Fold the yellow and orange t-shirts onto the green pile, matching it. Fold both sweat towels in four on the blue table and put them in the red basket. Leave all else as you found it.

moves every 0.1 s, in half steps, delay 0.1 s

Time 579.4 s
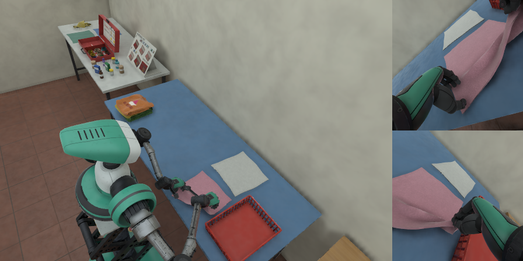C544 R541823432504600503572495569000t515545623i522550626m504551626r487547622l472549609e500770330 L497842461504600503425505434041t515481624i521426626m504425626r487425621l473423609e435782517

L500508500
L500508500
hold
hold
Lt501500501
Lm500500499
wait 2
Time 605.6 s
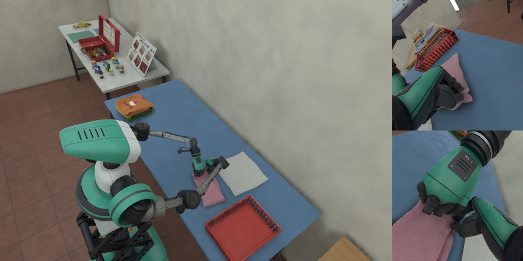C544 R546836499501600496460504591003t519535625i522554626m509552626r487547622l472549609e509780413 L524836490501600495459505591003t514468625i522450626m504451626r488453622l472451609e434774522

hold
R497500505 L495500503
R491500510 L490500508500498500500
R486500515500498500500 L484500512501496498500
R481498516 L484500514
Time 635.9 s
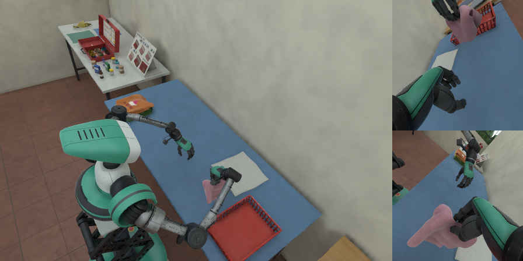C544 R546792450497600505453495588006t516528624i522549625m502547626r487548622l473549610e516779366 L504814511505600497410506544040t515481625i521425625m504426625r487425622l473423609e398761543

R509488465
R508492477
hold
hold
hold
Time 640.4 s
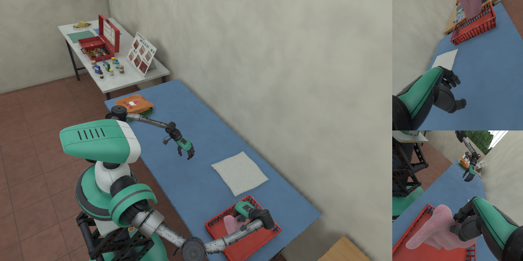C544 R571790394493599511448487584006t516528624i522550625m503548626r487548622l473549610e515765347 L504814511505600497410506544040t515481625i521425625m504426625r487425622l473423609e398761543

R522528462
R518530472498496499500
R511532480
R507540489
R504546493499498498500
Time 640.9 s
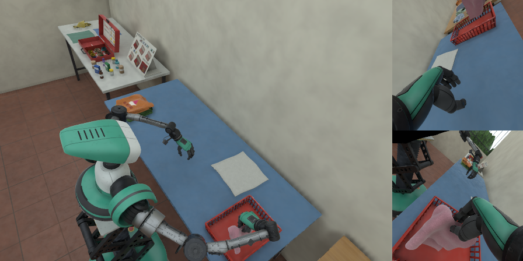C544 R576798387493599511446487583006t516528624i522550625m503548626r487548622l473549610e516765350 L504814511505600497410506544040t515481625i521425625m504426625r487425622l473423609e398761543

R503550495
R501550498497498497500
R494546507
R490540516497498497500
R484536523
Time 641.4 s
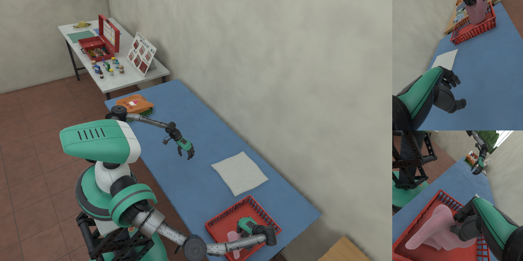C544 R576810387494599508445490583006t516528624i522549625m503548626r487548622l473549610e515769350 L504814511505600497410506544040t515481625i521425625m504426625r487425622l473423609e398761543

R481534526497500497500
R481532526
R483530526496500499500
R483530526496500499500
R483530525
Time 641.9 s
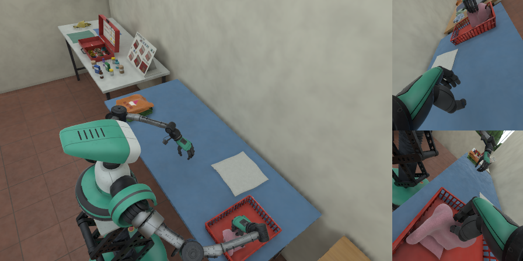C544 R572819393496600505444494583006t516528624i522549625m503548626r487548622l473549610e512774348 L504814511505600497410506544040t515481625i521425625m504426625r487425622l473423609e398761543

R484528523499500498500
R484528523499500498500
R484528521497500497500e494504492
R487528519497500497500
R487528517497500497500
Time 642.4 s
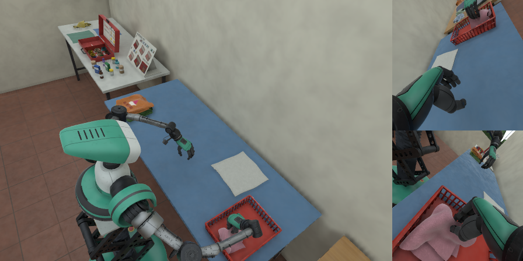C544 R568827399498600502444497583006t516528624i522549625m503548626r487548622l473549610e510776347 L504814511505600497410506544040t515481625i521425625m504426625r487425622l473423609e398761543

R487530517497500497500t504543480
R488530515497500497500
R490530514497500497500
R493532513497500497500
R493530511497500497500
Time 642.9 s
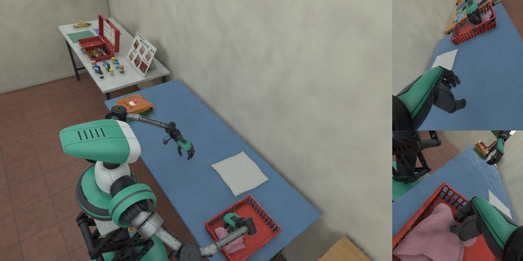C544 R565834403500600499444501583005t516528624i522549625m503548626r487548622l473549610e509779347 L504814511505600497410506544040t515481625i521425625m504426625r487425622l473423609e398761543

R495520505
R498508501
hold
hold
Rt503539483i497480490m502491494r500501500l499502500
Rt501523492i499499499m501504498r499511501l495512501
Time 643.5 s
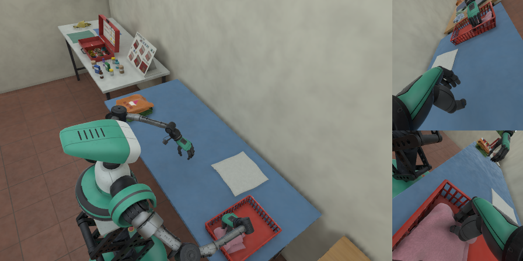C544 R564838404501600498444502583006t516528624i522549625m504548626r487548622l473549610e509780348 L504814511505600497410506544040t515481625i521425625m504426625r487425622l473423609e398761543

R499500502t499502499i499514501m499514500r499520500l498518501
Rt498494500i499518500m498519500r500520500l500519500
R499498502502500501500t498491500i499519499m498518499r501513499
R499498502t498491500i500513498r501506499l501507499
R499500502501502502500t499493500i500504499m499504500l502504499
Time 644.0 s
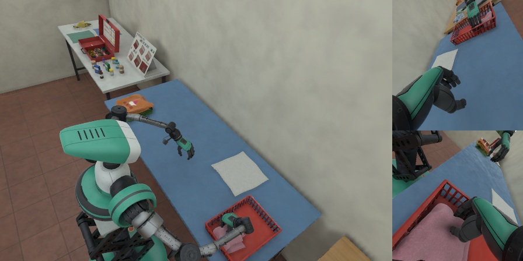C544 R564838404501600499444502583033t515524624i520572626m504571625r487570622l471571610e509780348 L504814511505600497410506544040t515481625i521425625m504426625r487425622l473423609e398761543

R499500502t500497500i500498500m500499500
R499498502501500502500t500502500i500501500m501500500r500499500l501500500
Rt501510500i500499500m501499500r500498500l500498500
R499498502502500501500t501516497i500496499m500498499
R499498502502500501500t502519496i500492499m500496499
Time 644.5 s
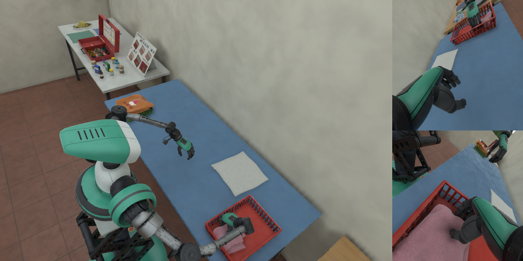C544 R564838404500600500444500583032t515526624i521573625m504572625r488570621l473572609e509780348 L504814511505600497410506544040t515481625i521425625m504426625r487425622l473423609e398761543

R499498502502500501500t501511497i500494499r500498500l500498500
Rt500502500i500498500r500497500l500497500
Rt499497501r500496500l500496500
Rt499496502i500501501
Rt499496502m500499501
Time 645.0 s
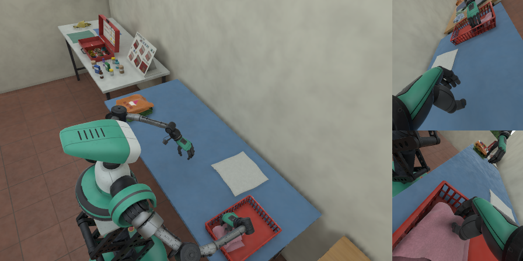C544 R564837405499600501444499583018t516535622i520568625m504569624r488566621l472568609e509780348 L504814511505600497410506544040t515481625i521425625m504426625r487425622l473423609e398761543

Rt499497501r500499500
Rr500498500l500498500
Rm500499500
R501492498t500499501
R501480498
R502472499500502500500t500499500
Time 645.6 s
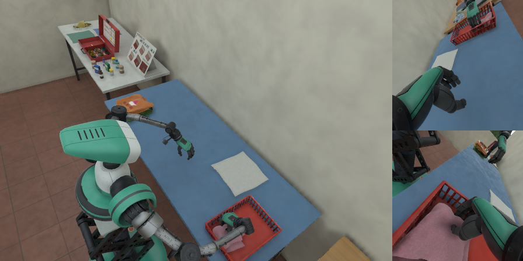C544 R564836405499600501445499583023t515531624i520569625m504568625r488564621l472566609e509780348 L504814511505600497410506544040t515481625i521425625m504426625r487425622l473423609e398761543

R503470497m500499500r500499500l500499500
R503470495498502499500
R504472493499502498500t500493500i501501500m500502500r500507500l500507500
R506472491497504497500t500491501i501503500m500505500r500509500l500509500
R510474486m500504500
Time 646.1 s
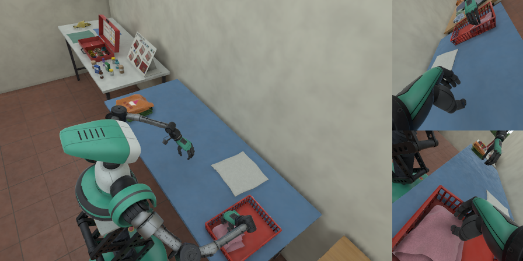C544 R565829404501600500446500584027t515527624i521569625m504568625r488567621l472569609e509777346 L504814511505600497410506544040t515481625i521425625m504426625r487425622l473423609e398761543

R515474483496504499500t500497500
R518478478
R519480476496504499500
R519484474
R519486474499502498500
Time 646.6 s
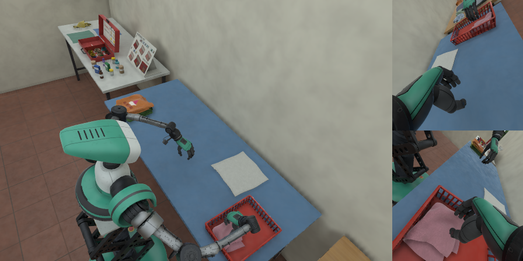C544 R569823398501600497449503586034t515522624i521572625m504571625r488572621l472574609e510774346 L504814511505600497410506544040t515481625i521425625m504426625r487425622l473423609e398761543

R519488476499502498500
R515492483
R506496493498502499500
hold
hold
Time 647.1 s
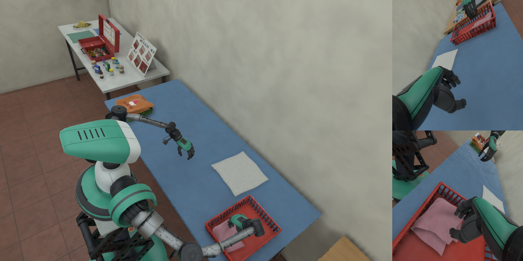C544 R573821394502600496450505587034t515522624i521572625m504571625r488572621l472574609e511773346 L504814511505600497410506544040t515481625i521425625m504426625r487425622l473423609e398761543

R509502490t500501500i500499500m500499500r500499500l500499500
R520504478498500499500t500505500i500495500m500495500r500495500l500495500
R524508473496502499500
R523510475497502497500t500504500i500495500m500495500r500495500l500495500
R523512475t500503500i500495500m500495500r500495500l500495500
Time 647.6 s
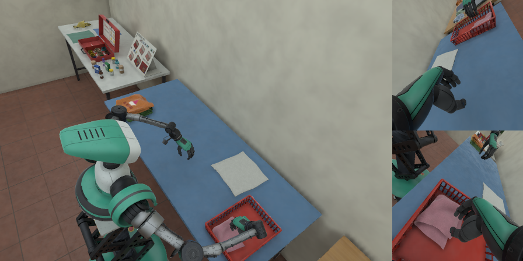C544 R576823390503600494451506587026t515527624i521567625m504567625r488568621l472569609e512773348 L504814511505600497410506544040t515481625i521425625m504426625r487425622l473423609e398761543

R523514475497502497500t500503500i500495500m500495500r500495500l500494500
R523518477t500504500i500495500m500495500r500495500l500494500
R520520478497502497500t500504500i500495500m500495500r500495500l500494500
R517522484497502497500t500504500i500495500m500495500r500495500
R512524487t500504500i500496500m500496500r500496500
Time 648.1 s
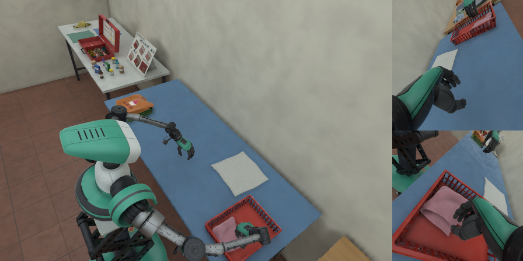C544 R582828384505600492453509588011t515532624i521559626m504558625r488559621l472560609e515773353 L504814511505600497410506544040t515481625i521425625m504426625r487425622l473423609e398761543

R509526490496500499500t500504500
R508528492t500504500
R508530494t500505499i499496499m500498500
R505532495499500498500t499501500i500499500m499500500
R503532497t499500500m500501500
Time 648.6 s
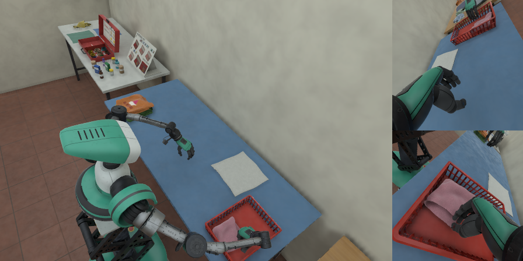C544 R584835382505599490453511588002t516538624i521554625m504555625r488557621l472559609e516774357 L504814511505600497410506544040t515481625i521425625m504426625r487425622l473423609e398761543

R501530498m500501500
R500520500i500501500
hold
hold
hold
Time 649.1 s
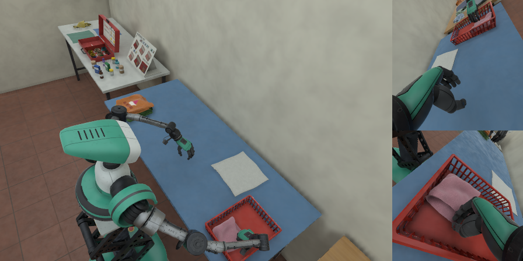C544 R585840382506599490453512587004t515537624i521556625m504556625r488557621l472559609e516775359 L504814511505600497410506544040t515481625i521425625m504426625r487425622l473423609e398761543

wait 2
R500500500
hold
R500502500
hold
R500502500
hold
R500502500
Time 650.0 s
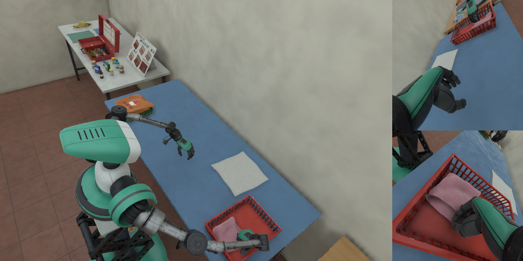C544 R585840382506599490453512588004t515537624i521556625m504556625r488557621l472559609e516775359 L504814511505600497410506544040t515481625i521425625m504426625r487425622l473423609e398761543

R500502500
R500502500
R500502500
hold
R500502500
hold
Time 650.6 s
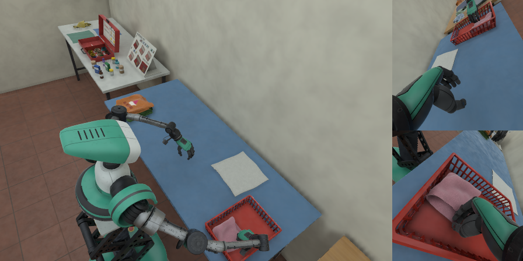C544 R585841382506599490453512588003t515537624i521556625m504556625r488557621l472559609e517775360 L503814511505600497410506544040t515481625i521425625m504426625r487425622l473423609e398761543

R500502500
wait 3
R503502503
R505502505
R506502508498500499500
R507500506i499501500
R506500508
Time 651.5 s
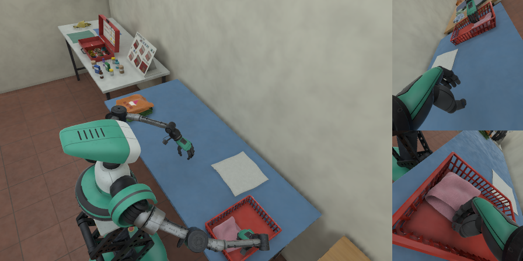C544 R586841383506599489453512587003t515537624i521555625m504555625r488557621l472559609e518774363 L503814511505600497410506544040t515481625i521425625m504426625r487425622l473423609e398761543

R506502508
R506502510
R506502508i501502501m500501500
R506502510500502500500
R506500510m500502501
